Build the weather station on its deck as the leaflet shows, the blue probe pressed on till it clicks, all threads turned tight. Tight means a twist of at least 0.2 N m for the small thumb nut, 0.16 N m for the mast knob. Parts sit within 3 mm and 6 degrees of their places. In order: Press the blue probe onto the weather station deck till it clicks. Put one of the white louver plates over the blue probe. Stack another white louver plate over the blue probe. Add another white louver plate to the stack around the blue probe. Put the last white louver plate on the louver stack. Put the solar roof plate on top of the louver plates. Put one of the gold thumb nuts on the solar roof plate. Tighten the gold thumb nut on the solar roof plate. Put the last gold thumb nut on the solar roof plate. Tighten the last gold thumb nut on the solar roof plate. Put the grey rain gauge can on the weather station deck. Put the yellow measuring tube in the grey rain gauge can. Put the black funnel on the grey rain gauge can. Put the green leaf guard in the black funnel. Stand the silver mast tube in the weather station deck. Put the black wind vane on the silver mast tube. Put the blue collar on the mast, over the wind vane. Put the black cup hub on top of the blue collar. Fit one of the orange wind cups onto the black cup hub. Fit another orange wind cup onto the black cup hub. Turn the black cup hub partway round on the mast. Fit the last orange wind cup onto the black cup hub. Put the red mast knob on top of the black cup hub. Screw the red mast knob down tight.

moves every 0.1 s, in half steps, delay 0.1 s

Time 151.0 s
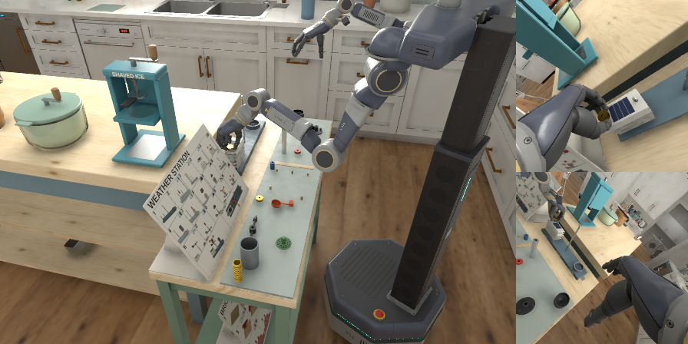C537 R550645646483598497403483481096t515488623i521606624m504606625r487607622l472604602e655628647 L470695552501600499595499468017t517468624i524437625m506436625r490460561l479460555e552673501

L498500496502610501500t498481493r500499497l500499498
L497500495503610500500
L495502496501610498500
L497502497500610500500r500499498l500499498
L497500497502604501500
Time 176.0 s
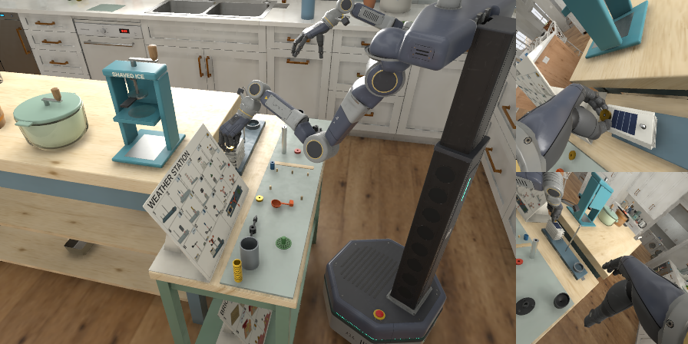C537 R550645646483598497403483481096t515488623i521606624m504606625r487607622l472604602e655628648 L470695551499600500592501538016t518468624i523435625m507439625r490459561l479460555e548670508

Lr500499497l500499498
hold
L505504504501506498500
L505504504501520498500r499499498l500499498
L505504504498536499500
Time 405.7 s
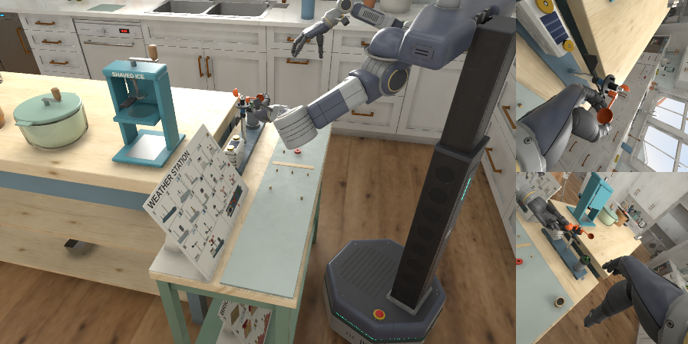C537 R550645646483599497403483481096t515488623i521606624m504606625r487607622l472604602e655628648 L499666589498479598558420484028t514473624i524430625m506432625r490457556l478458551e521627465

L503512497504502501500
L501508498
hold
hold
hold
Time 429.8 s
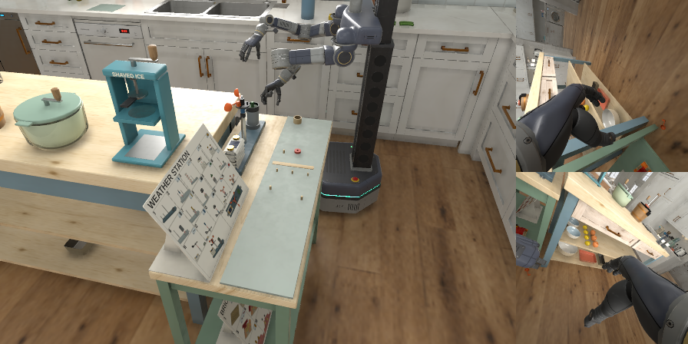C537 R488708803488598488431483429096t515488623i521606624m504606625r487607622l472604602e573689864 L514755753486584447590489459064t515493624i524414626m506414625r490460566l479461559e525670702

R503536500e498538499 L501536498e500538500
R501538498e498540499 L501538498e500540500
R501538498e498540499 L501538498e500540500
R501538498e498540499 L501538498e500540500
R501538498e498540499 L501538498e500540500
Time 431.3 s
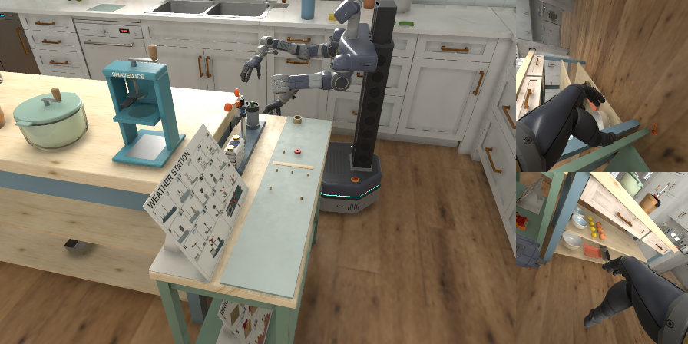C537 R488739803488598488431483429096t515488623i521606624m504606625r487607622l472604602e573721864 L514786753486584447590489459064t515493624i524414626m506414625r490460566l479461559e525702702

R501524498e494530500 L501524498e500530497
R501518498e496524499 L501518498e500524497
R501510498 L500512500
hold
L501502498
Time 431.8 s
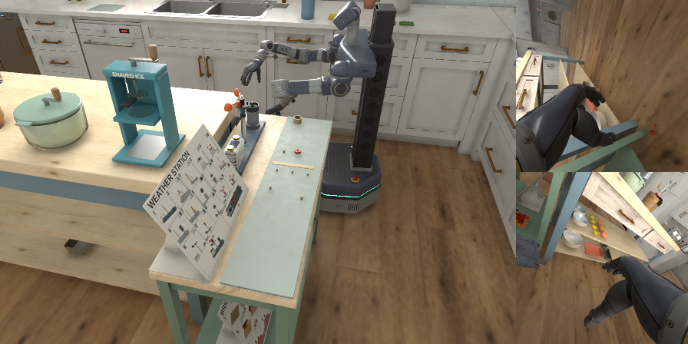C537 R488744803488598488431483429096t515488623i521606624m504606625r487607622l472604602e573728864 L514792753486584447590489459064t515493624i524414626m506414625r490460566l479461559e525709702

hold
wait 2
R501504498e498506499 L501504498e500506500
R501512498e498516499 L501512498e500514500
R501524498e498526499 L501522498e500524500
R501532498e498534499 L500532500e500534500
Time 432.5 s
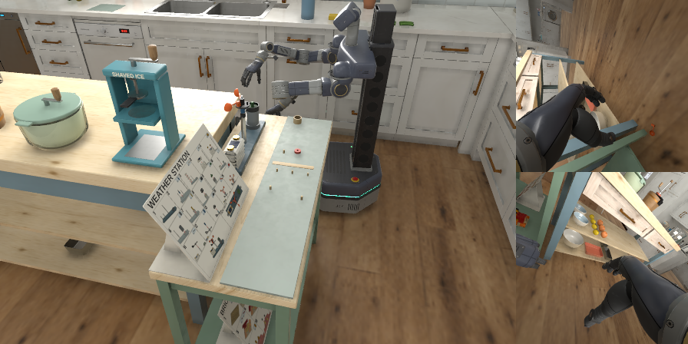C537 R488747803488598488431483429096t515488623i521606624m504606625r487607622l472604602e573730864 L514794753485584447590489459064t515493624i524414626m506414625r490460566l479461559e525710702

R503540500e500540500 L500542500e500542500
R503548500e501546498 L501550498e502548501
R501546498e500544497 L501546498e500544500
R501538498e498540499 L502538501e500540500
R501540498e498542499 L502540501e500542500
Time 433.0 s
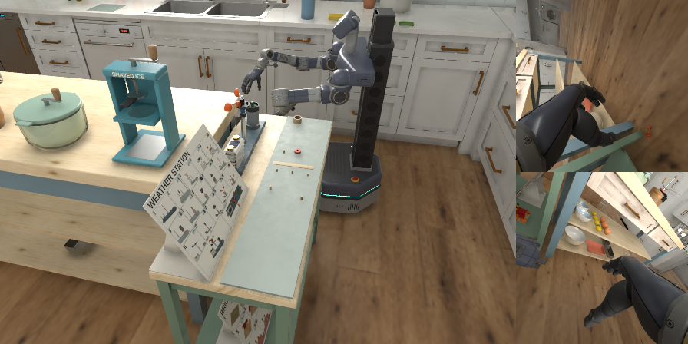C537 R488759803488598488431483429096t515488623i521606624m504606625r487607622l472604602e573741864 L514806752486584447590489459064t515493624i524414626m506414625r490460566l479461559e525721702

R501538498e498540499 L501540498e500542500
R501538498e498540499 L501540498e500540500
R501536498e498538499 L501536498e500540500
R501536498e498538499 L500536500e500538500
R500538500e498538499 L501538498e500540500
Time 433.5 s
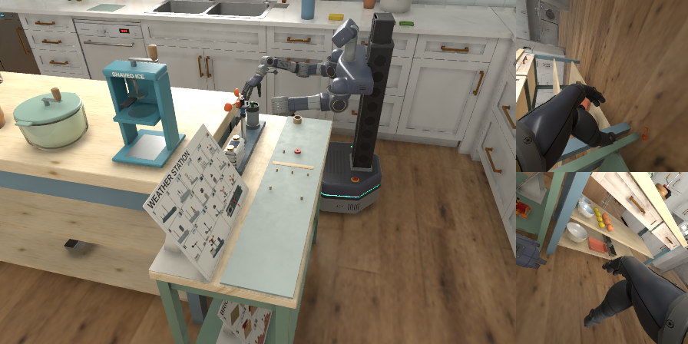C537 R488770803488598488431483429096t515488623i521606624m504606625r487607622l472604602e573752864 L514817753485584447590489459064t515493624i524414626m506414625r490460566l479461559e525732702

R500538500e498540499 L501538498e500540500
R503538500e498540499 L503540500e500542500
R503536500e498538499 L500538500e500540500
R501534498e498536499 L500534500e500536500
R501532498e498536499 L500532500e500534500
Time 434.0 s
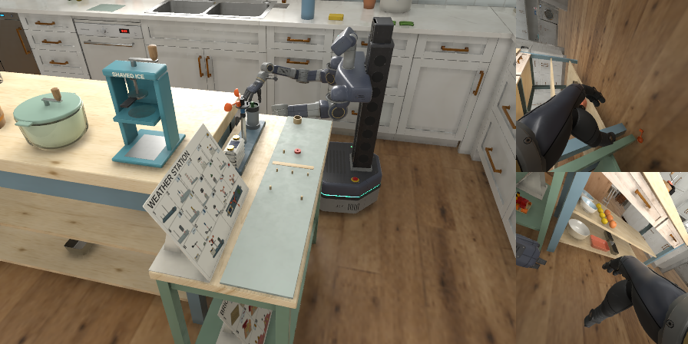C537 R488780803488598488431483429096t515488623i521606624m504606625r487607622l472604602e573762864 L514827753486584447590489459064t515493624i524414626m506414625r490460566l479461559e525743702

R501534498e498536499 L501534498e500536500
R501536498e498536499 L501536498e500538500
R501534498e498536499 L501534498e500538500
R500534500e498536499 L500534500e500538500
R500534500e498536499 L500536500e500536500
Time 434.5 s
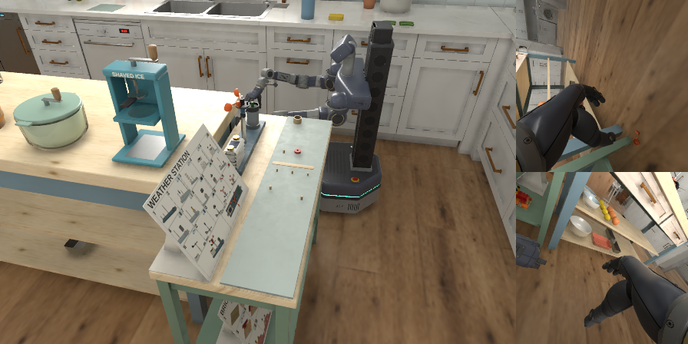C537 R488790803488598488431483429096t515488623i521606624m504606625r487607622l472604602e573772864 L514837752485584447590489459064t515493624i524414626m506414625r490460566l479461559e525753702

R501534498e498536499 L500536500e500536500
R501532498e497534500 L503530500e500534500
R501524498e496530502 L501522498e500530497
R501512498e497520500 L500514500
R501502498
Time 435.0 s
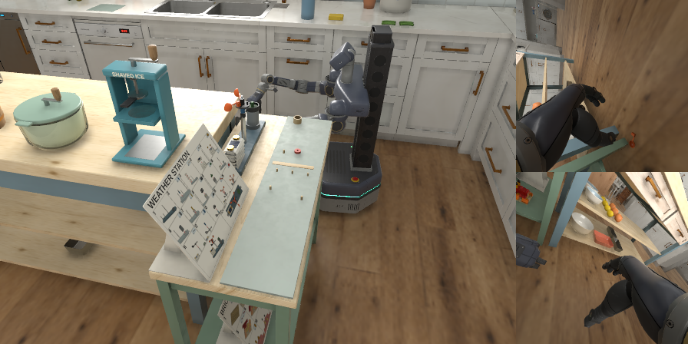C537 R488799803488598488431483429096t515488623i521606624m504606625r487607622l472604602e573781864 L514845753486584447590489459064t515493624i524414626m506414625r490460566l479461559e525762702

hold
hold
hold
L501500498
Le501514493
Le505550476
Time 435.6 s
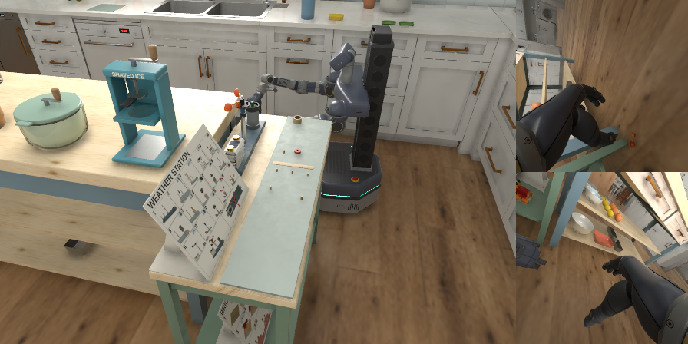C537 R488799803488598488431483429096t515488623i521606624m504606625r487607622l472604602e573782864 L514846753485584447590489459064t515493624i524414626m506414625r490460566l479461559e525763702

Le511578462
Le520592462
Le527594468
L500500500e532588475
Le537584482
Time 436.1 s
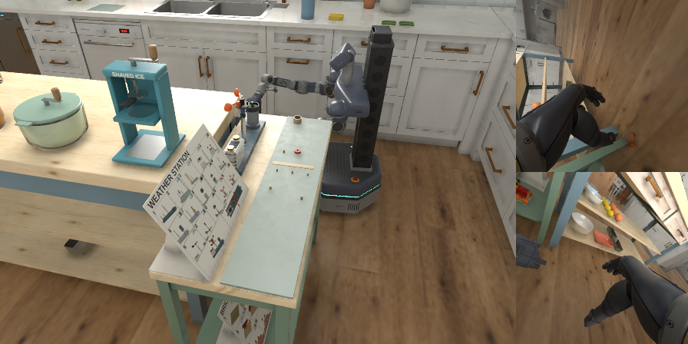C537 R488799803488598488431483429096t515488623i521606624m504606625r487607622l472604602e573782864 L515846753486584447590489459064t515493624i524414626m506414625r490460566l479461559e529782694

Le543584487
Le548582491
Le552578498
Le556572503
Le559568508
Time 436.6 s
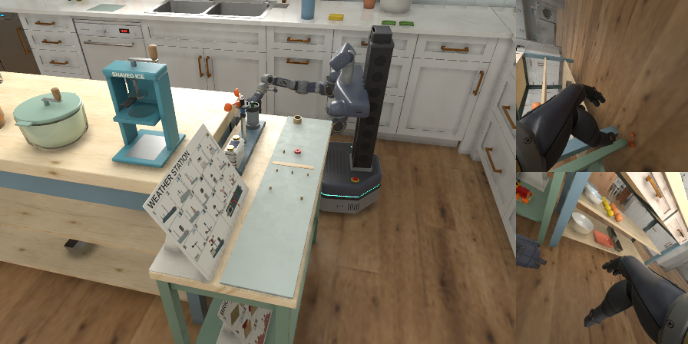C537 R488799803488598488431483429096t515488623i521606624m504606625r487607622l472604602e573782864 L514846753486584447590489459064t515493624i524414626m506414625r490460566l479461559e541804691

Le559564514
Le561558518
L500498500e563552522
L500498500e563546525
Le562540527
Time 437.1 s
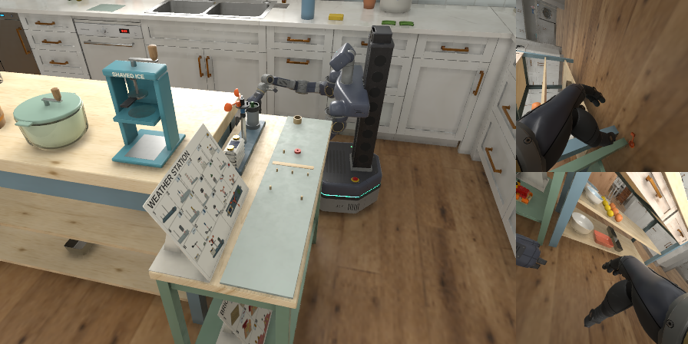C537 R488799803488598488431483429096t515488623i521606624m504606625r487607622l472604602e573782864 L514845753486584447590489459064t515493624i524414626m506414625r490460566l479461559e558821695

L501500498e559534530
Le555528529
Le535516520
L500500500
hold
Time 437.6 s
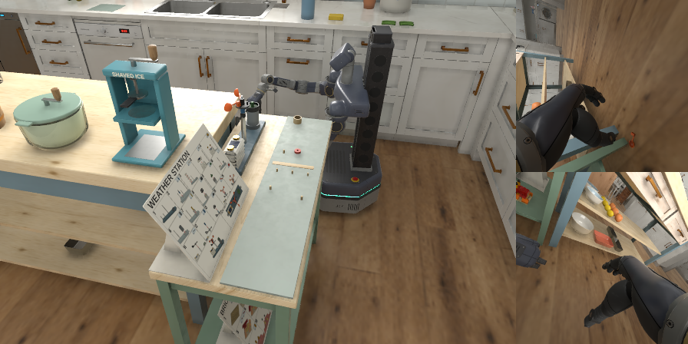C537 R488799803488598488431483429096t515488623i521606624m504606625r487607622l472604602e573782864 L515846753486584447590489458064t515493624i524414626m506414625r490460566l479461559e572829702

hold
hold
L494518479t500495500i500504500m500505500
L488536455499500502500
L486552440t500495500i500504500m500505500
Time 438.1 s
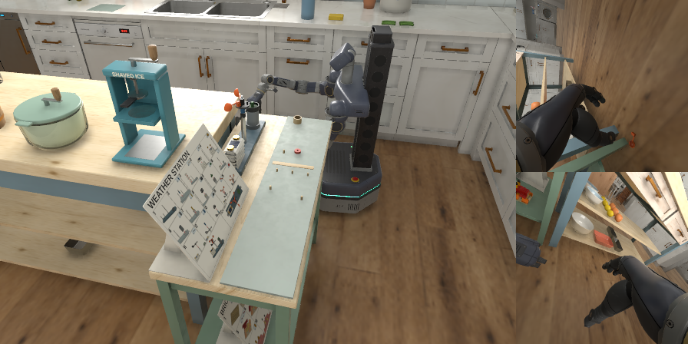C537 R488799803488598488431483429096t515488623i521606624m504606625r487607622l472604602e573782864 L513848749486584447590489459060t515491624i524416626m506416625r490460566l479461559e574830701

L482560432499500502500t500496500i500505500m500505500
L482564426499498502500t500496500
L480564425497498503500i500502500m500502500
L480564425i500502500m500501500
L482564426t500496500i500503500m500502500
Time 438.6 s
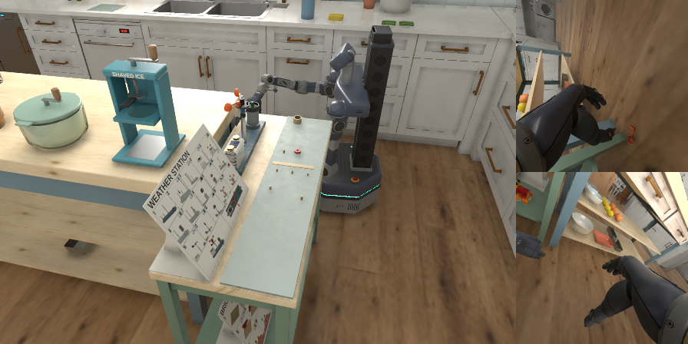C537 R488799803488598488431483429096t515488623i521606624m504606625r487607622l472604602e573782864 L508865730485583445591489460048t515485624i524421626m506422625r490460566l479461559e595834698

L481564428499500502500t500501500i500501500m500500501
L481564428t500501500
L482562429497500503500t500501500m500499500
L482558432
L486548446
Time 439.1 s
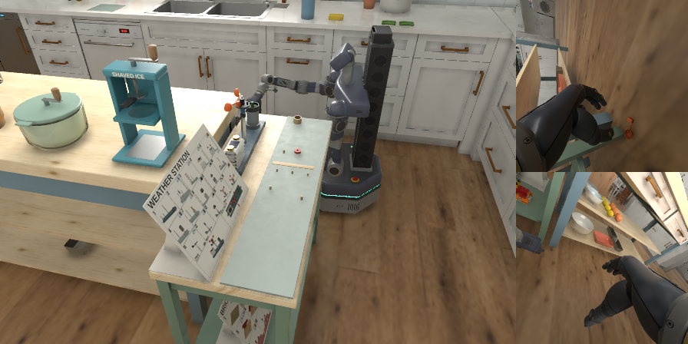C537 R488799803488598488431483429096t515488623i521606624m504606625r487607622l472604602e573782864 L503883710485581444591490460047t515484624i524422626m506422626r490460566l479461559e607834703

L490532462
L496514480
hold
hold
hold
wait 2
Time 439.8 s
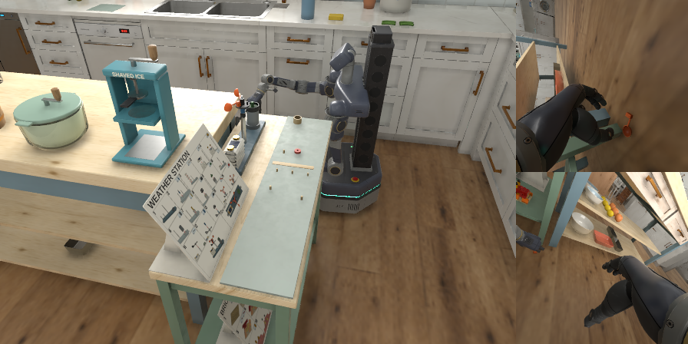C537 R488799803488598488431483429096t515488623i521606624m504606625r487607622l472604602e573782864 L501889704484581444591490460047t515484624i524422626m506422625r490460566l479461559e607834703

L499500502
hold
L499498502
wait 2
L497516482503500500500
L494536461504498498500
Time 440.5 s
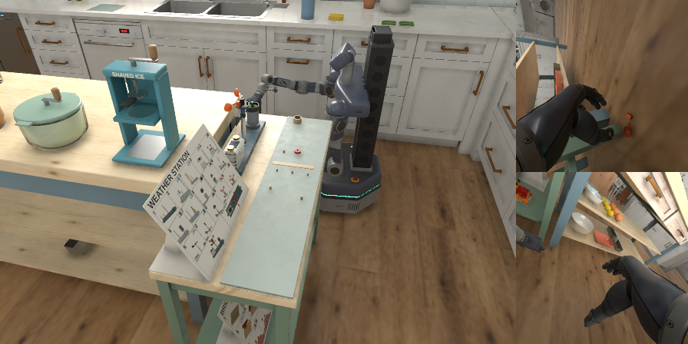C537 R488799803488598488431483429096t515488623i521606624m504606625r487607622l472604602e573782864 L501889704484581444591490460047t515484624i524422626m506422625r490460566l479461559e607834703

L490548444507498498500
L488554437507498498500
L487558436507498498500
L489556440507498498500
L492544451507498498500
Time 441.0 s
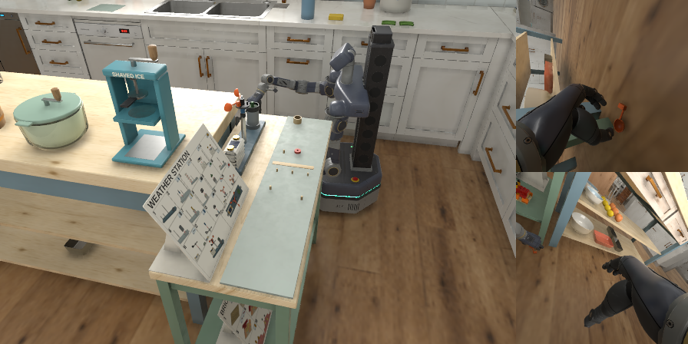C537 R488799803488598488431483429096t515488623i521606624m504606625r487607622l472604602e573782864 L498904688487585449592490461047t515484624i524422626m506422625r490460566l479461559e602835701

L494530464506500500500
L496514480
L500504494
L502498501500500500500
L502498501
L498502499
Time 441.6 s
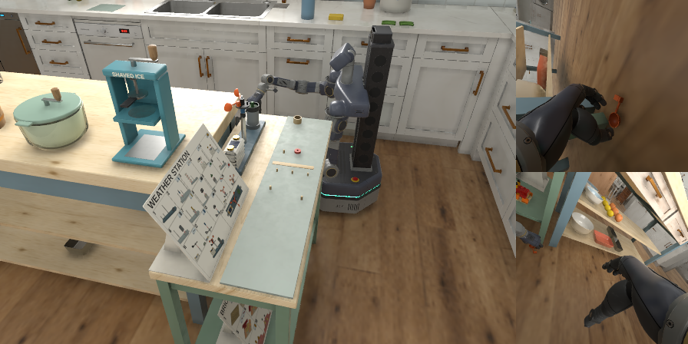C537 R488799803488598488431483429096t515488623i521606624m504606625r487607622l472604602e573782864 L497910682488587452592491461047t515484624i524422626m506422625r490460566l479461559e598835699

L498518490
L497532482
L497538479
L496536480
L499522489
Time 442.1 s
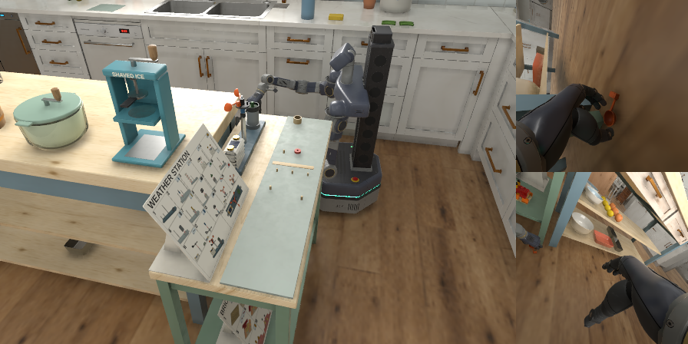C537 R488799803488598488431483429096t515488623i521606624m504606625r487607622l472604602e573782864 L496916678488587451592491461047t515484624i524422626m506422625r490460566l479461559e595834696

L501506496500500500500
hold
hold
L500498500t500496500i500505500m500504500
Lt500488500i500513500m500512500
Lt500488500m500512500
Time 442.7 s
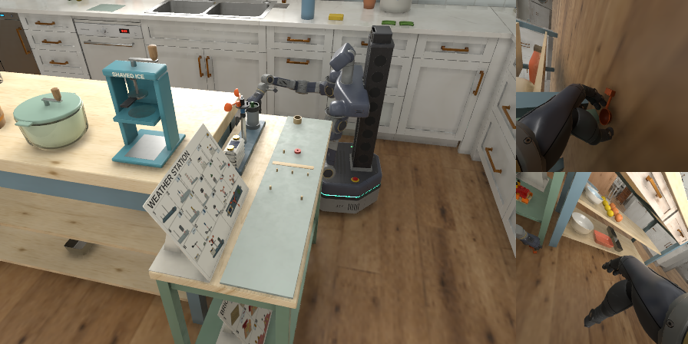C537 R488799803488598488431483429096t515488623i521606624m504606625r487607622l472604602e573782864 L496919677488587452592491461043t515482624i524425626m506424625r490460566l479461559e593834695

Lt500495499i499503499m500502499
Lt501489497i499504498m500503498r500500498l500499498
Lt502481495i499508497m500506497r500500497l501500497
Lt502481495i499510497m500508497l501499497
Lm499510497r500500497l501499498
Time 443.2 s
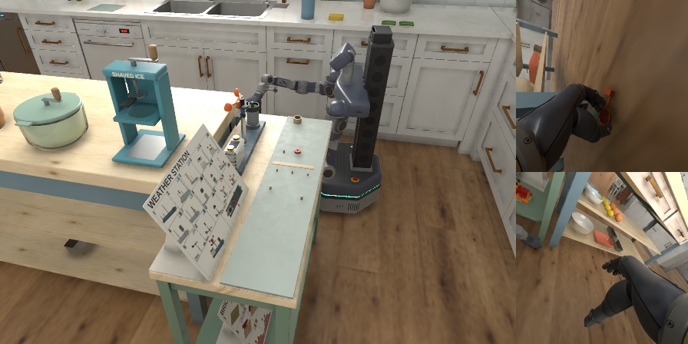C537 R488799803488598488431483429096t515488623i521606624m504606625r487607622l472604602e573782864 L496918677488587452592491461028t515474624i524432625m506430625r490460564l479461557e593834695

Li498510498r500500497l501500498
Ll500500498
Lt501482495r500500497l500500498
L502496501
L504478514m500508498r500499497l500499498
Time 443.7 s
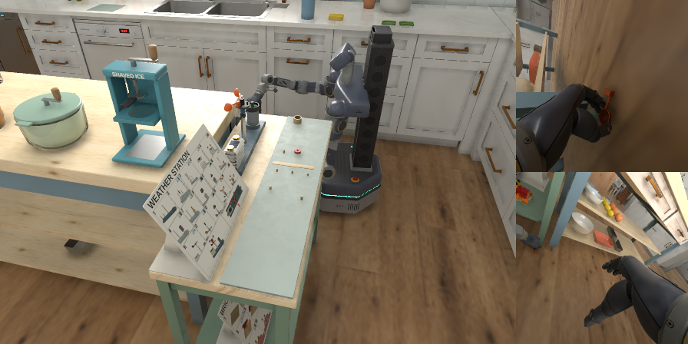C537 R488799803488598488431483429096t515488623i521606624m504606625r487607622l472604602e573782864 L496918677488587451592491461027t515474624i523432625m506431624r490460560l479460554e593834695

L507456525
L508446531
L508446533501498498500r500499499l500499499
L508446536508492494500
L509446539516484490500
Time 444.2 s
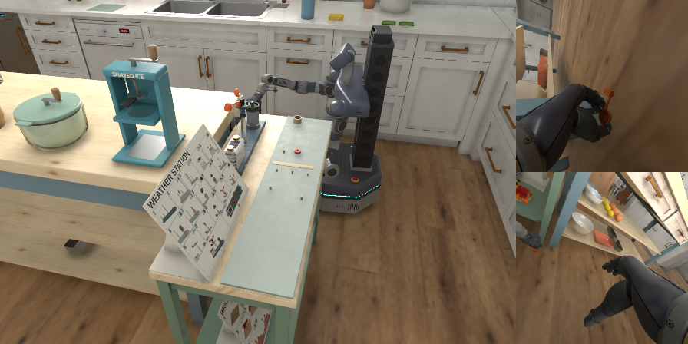C537 R488799803488598488431483429096t515488623i521606624m504606625r487607622l472604602e573782864 L498906685490587452592490462027t515474624i523432625m506431625r490459557l478458552e599835700

L507448543522478487500r499499499
L508448546525478487500
L508448546525476487500
L508448546525476487500
L508448546524476484500
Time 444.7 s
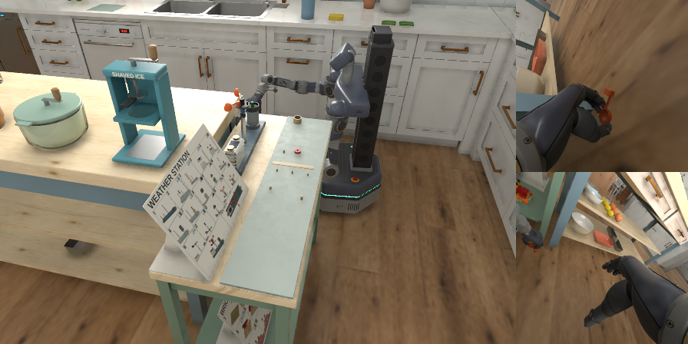C537 R488799803488598488431483429096t515488623i521606624m504606625r487607622l472604602e573782864 L501893698508595471597485479027t515474624i523432625m506431625r490458556l478458551e599835700

L509448545524476484500
L509448545525478487500e473496482
L507450543525478487500
L509450542524476484500
L510450546526476485500
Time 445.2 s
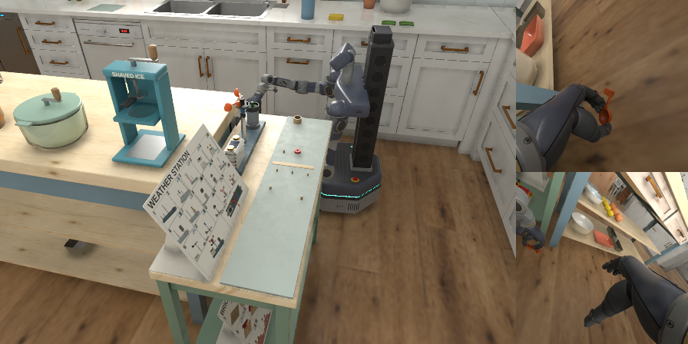C537 R488799803488598488431483429096t515488623i521606624m504606625r487607622l472604602e573782864 L504879711525597497597475496027t515474624i523432625m506431625r490458556l478458551e593834696

L510450546525476487500
L510450543525478487500
L510450543526478485500
L510450546524476484500
L509450545524476484500
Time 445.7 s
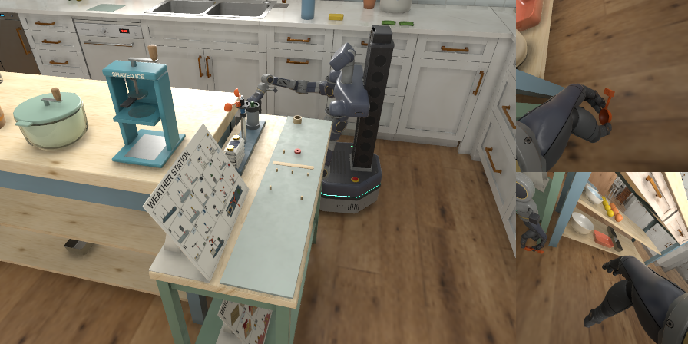C537 R488799803488598488431483429096t515488623i521606624m504606625r487607622l472604602e573782864 L507865725535590527592461510027t515474624i523432625m506431625r490458556l478458551e586833695

L512452545525478487500
L512452545525478487500
L512452545526476485500
L512452545526476485500
L512452545525478487500
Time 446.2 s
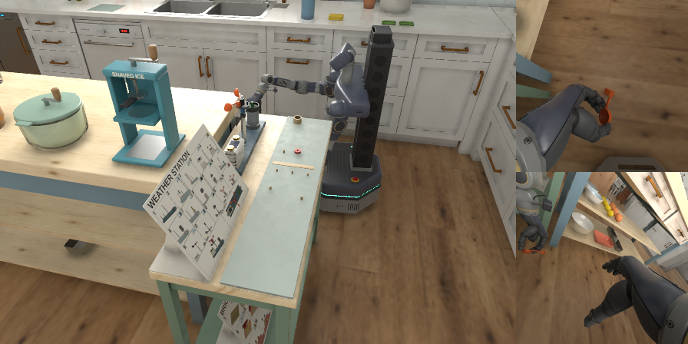C537 R488799803488598488431483429096t515488623i521606624m504606625r487607622l472604602e573782864 L510851738537575554582446519027t515474624i523432625m506431625r490458556l478458551e582832695

L512454542522478487500
L511458539520480489500
L508470528516486490500
L506482518511492494500t500482495i500509498r500499499
L502490507
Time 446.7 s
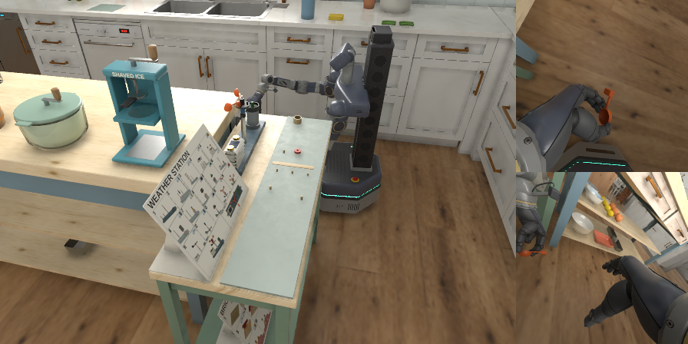C537 R488799803488598488431483429096t515488623i521606624m504606625r487607622l472604602e573782864 L513840749533560572572434522027t515474624i523432625m506431625r490458556l478458551e580832697

hold
hold
hold
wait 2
R502496501 L503496500t503482495m500509497
R502490501e500490500 L502490501e500492497
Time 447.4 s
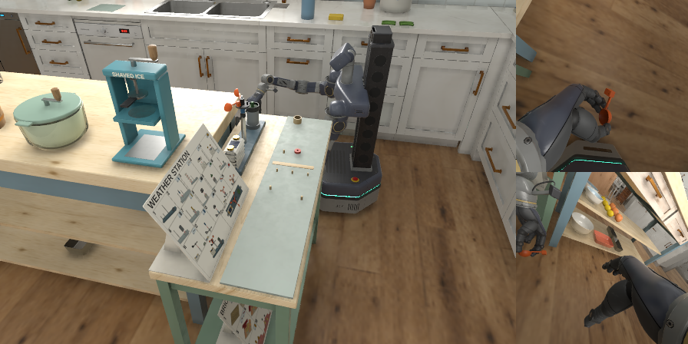C537 R488799803488598488431483429096t515488623i521606624m504606625r487607622l472604602e573782864 L513839749533559573572434521027t513474624i524433625m506431625r490457556l478458551e580832697

R500482500e500482500 L500484500e500482497
R501476498e498476499 L500478497e501476498
R501470498e498472499 L501472498e502472501
R501464498e498466499 L502464501e500464500
R501458498e498460499 L502458501e500460500
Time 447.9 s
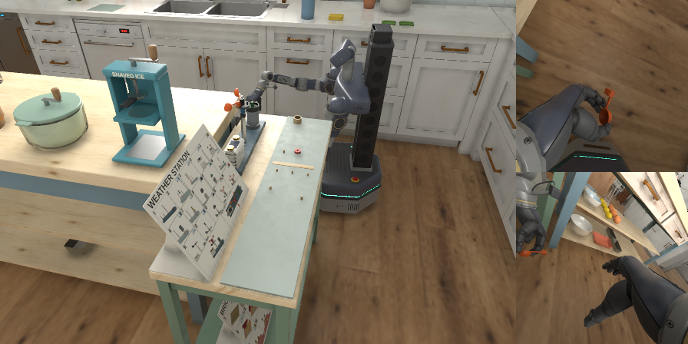C537 R488792803488598488431483429096t515488623i521606624m504606625r487607622l472604602e573777864 L513834749533559573572434521027t514474624i524433625m506431625r490457556l478458551e580827697

R501454498e498458499 L500454500e497458500
R500448500e497456500 L501448498e494458500
R500450500e497456500 L501450498e496458499
R503454500e498458499 L500456500e498458499
R503456500e498458499 L500456500e498458499
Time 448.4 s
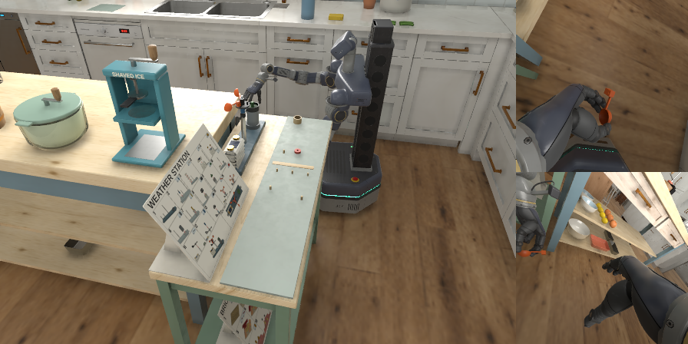C537 R488780803488598488431483429096t515488623i521606624m504606625r487607622l472604602e572765864 L513821749533559573572434521027t514474624i524433625m506431625r490457556l478458551e579815697

R501458498e498458499 L501456498e498458499
R501458498e498460499 L501458498e500458500
R501458498e498460499 L500458500t503482495i498509498e500458500
R501456498e498458499 L500458500e500458500
R500458500e500458500 L500460500e500458500
